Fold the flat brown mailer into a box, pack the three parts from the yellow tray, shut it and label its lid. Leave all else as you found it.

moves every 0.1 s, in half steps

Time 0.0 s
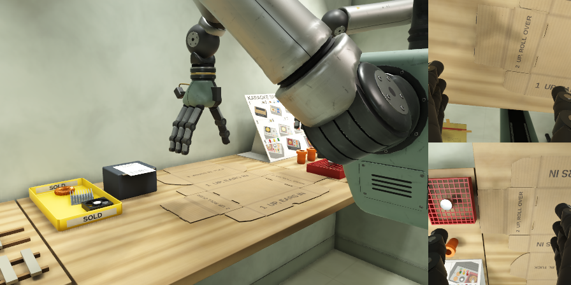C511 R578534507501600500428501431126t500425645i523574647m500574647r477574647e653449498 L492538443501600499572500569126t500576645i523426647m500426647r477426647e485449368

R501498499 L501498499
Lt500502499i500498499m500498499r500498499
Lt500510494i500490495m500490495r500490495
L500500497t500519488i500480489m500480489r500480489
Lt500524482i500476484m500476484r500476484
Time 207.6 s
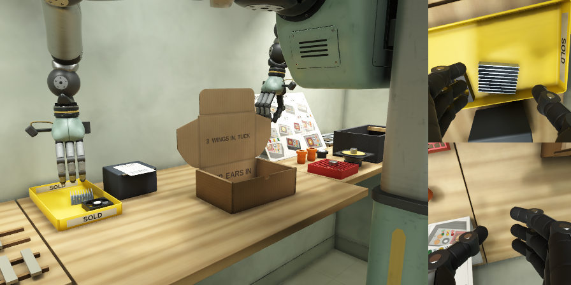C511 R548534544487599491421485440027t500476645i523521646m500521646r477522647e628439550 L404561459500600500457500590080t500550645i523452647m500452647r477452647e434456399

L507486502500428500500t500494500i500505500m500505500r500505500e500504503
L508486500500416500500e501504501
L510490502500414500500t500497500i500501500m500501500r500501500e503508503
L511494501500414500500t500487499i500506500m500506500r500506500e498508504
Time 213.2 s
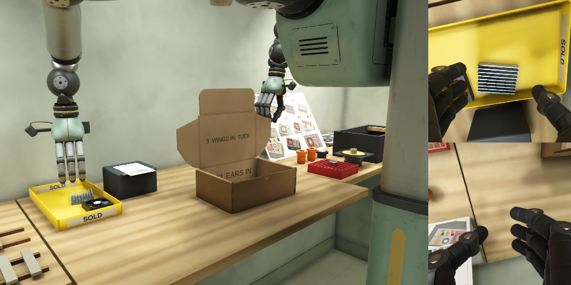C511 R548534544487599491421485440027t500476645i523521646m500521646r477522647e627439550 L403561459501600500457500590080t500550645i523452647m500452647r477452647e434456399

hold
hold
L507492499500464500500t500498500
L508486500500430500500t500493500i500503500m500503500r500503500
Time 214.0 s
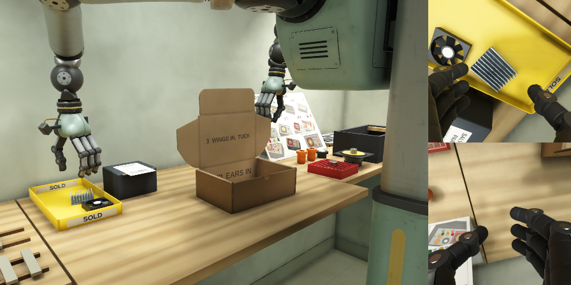C511 R548534544487599491421485440027t500476645i523521646m500521646r477522647e628439550 L406558460500600500408500539073t500544645i523454647m500454647r477454646e434458397

L513498502500416500500m500501500
L514504503500416500500i500499500r500499500
L513512502500416500500
L511514503503422500500
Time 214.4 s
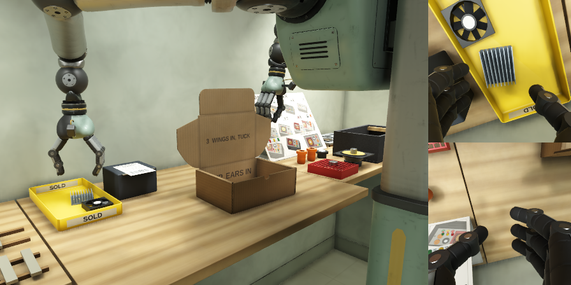C511 R548534544487599491421485440027t500476645i523521646m500521646r477522647e628439550 L408560461500600500402500478073t500546645i523455647m500455647r477455646e434461397

L508510500503450500500
L504502499500482500500
hold
hold
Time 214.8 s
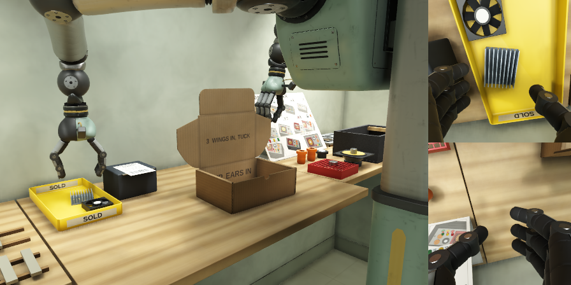C511 R548534544487599491421485440027t500476645i523521646m500521646r477522647e628439550 L409561461500600500410500457073t500546645i523455647m500455647r477455646e434463397

L499492499500536500500t500502500i500499500m500498500r500499500
L496486496500570500500t500504500i500496500m500496500r500496500e498480510
L495486494500582500500
L493490495500582500500
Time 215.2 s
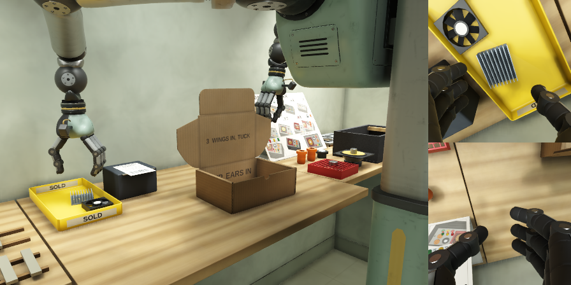C511 R548534544487599491421485440027t500476645i523521646m500521646r477522647e627438550 L407559460500600500400500504079t500549645i523452647m500452647r477452647e434459397

L493492495499584501500r500499500
L494494497499582501500
L493498495500586500500
L492504494500584500500
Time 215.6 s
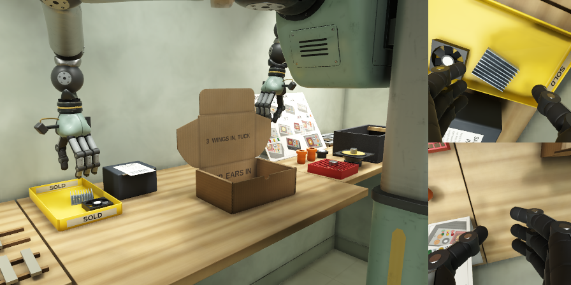C511 R548534544487599491421485440027t500476645i523521646m500521646r477522647e627438550 L405559460500600500421500562080t500550645i523452647m500452647r477452647e434457398

L492510494501584501500
L490512495501578501500e501492513
L493508495500550500500
L499502499
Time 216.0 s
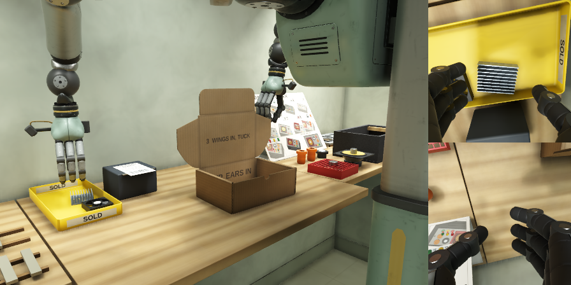C511 R548534544487599491421484440027t500476645i523521646m500521646r477522647e627438550 L403561459501600500456500590081t500550645i523452647m500452647r477452647e434456399

hold
hold
L507492499500466500500t500498500i500502500m500502500r500502500
L508486500500430500500t500494500i500505500m500505500r500505500
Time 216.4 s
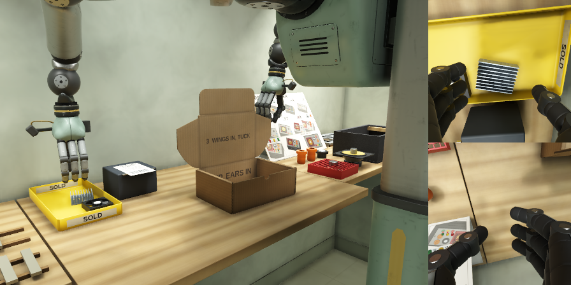C511 R548534544487599491421485440027t500476645i523521646m500521646r477522647e627438550 L404560459501600500442500581079t500549645i523452646m500452647r477452647e434456399

L508486500500416500500t500495500
L510488502500416500500i500505500m500505500r500505500
L510492502500414500500t500498500i500504500m500504500r500504500
L510496502500416500500t500498500
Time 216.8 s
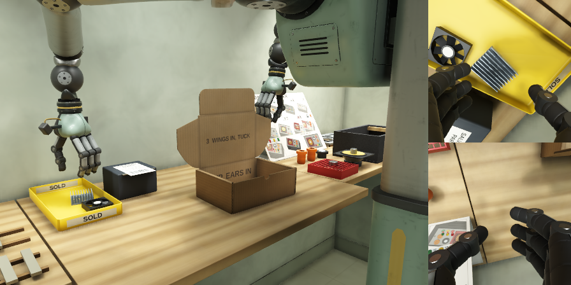C511 R548534544487599491421485440027t500476645i523521646m500521646r477522647e627438550 L406558460500600500405500531070t500545645i523458646m500458647r477458647e434458397

L511500503500416500500t500497500i500502500e501508507
L513504502501416499500t500495500i500503500m500503500r500503500
L514508503501416499500t500499500i500501500m500501500r500501500
L513512502500422500500t500496500i500502500m500502500r500502500
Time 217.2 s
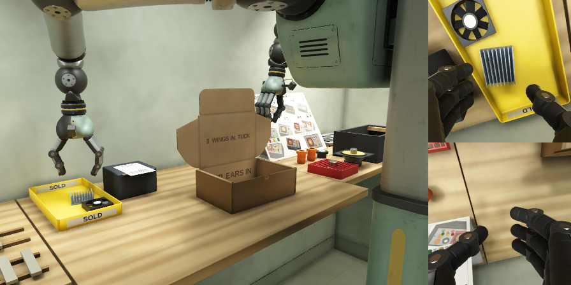C511 R548534544487599491421485440027t500476645i523521646m500521646r477522647e628438550 L408560461500600500405500469065t500542645i523460647m500460647r477460647e434461397

L508510500500452500500t500500501i500499500m500499500r500499500
L504502499500482500500t500500501
Lt500501500i500499500m500499500r500499500
hold
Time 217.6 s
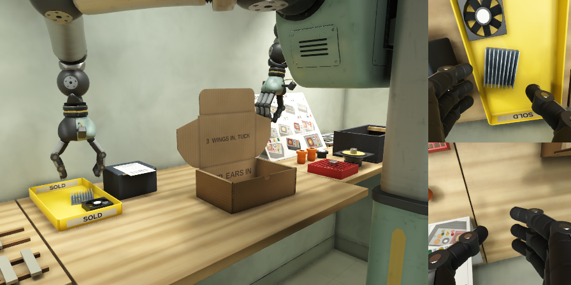C511 R548534544487599491421485440027t500476645i523521646m500521646r477522647e628438550 L409561461500600500411500455065t500542645i523459647m500460647r477460647e434463397

L501496499500506500500t500502499i500498500m500498500r500498500
L497492497500536500500t500505500i500495500m500495500r500495500
L494488497500568500500t500508500i500492500m500492500r500492500
L493488495500580500500
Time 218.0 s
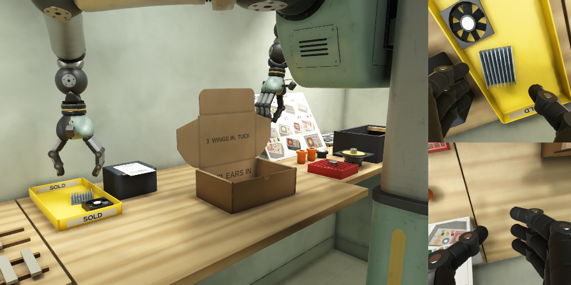C511 R548534544487599491421485440027t500476645i523521646m500521646r477522647e627438550 L408560461500600500402500480073t500546645i523455647m500455647r477455647e434461397

L494488497501584501500i500496500e501478504
L496492496501586501500
L495494494499584501500
L492498494499582501500
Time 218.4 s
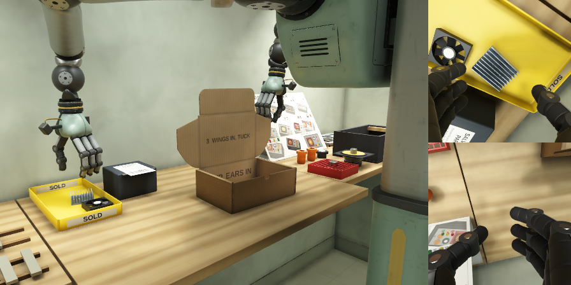C511 R548534544487599491421485440027t500476645i523521646m500521646r477522647e627438550 L406558460500600500413500549081t500550645i523452647m500452647r477452647e434458397

L490502495500584500500
L492510494500584500500
L490514495500578500500
L496508496499548501500
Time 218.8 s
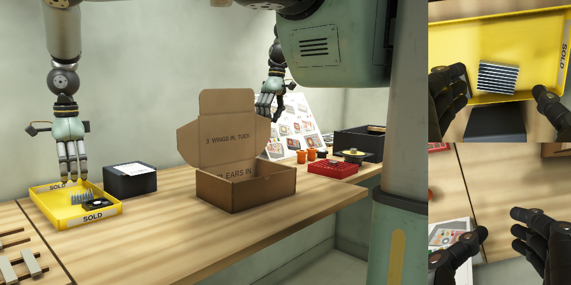C511 R548534544487599491421485440027t500476645i523521646m500521646r477522647e627438550 L403561459501600500453500588081t500550645i523452647m500452647r477452647e434456399

L500502497501518501500
hold
hold
L506492500500464500500t500497500i500502500m500502500r500502500
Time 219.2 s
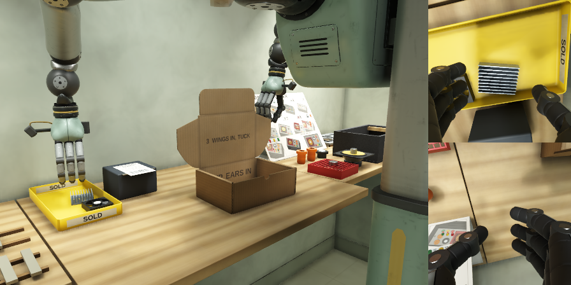C511 R548534544487599491421485440027t500476645i523521646m500521646r477522647e627438550 L404561459500600501454500589081t500550645i523452647m500452647r477452647e434456398

L508486503500428500500t500494500i500505500m500505500r500505500
Re494500500 L510486502500414500500e500504503
L510488502500416500500i500505500m500505500r500505500e501502504
L510490502500414500500i500504500m500504500r500504500
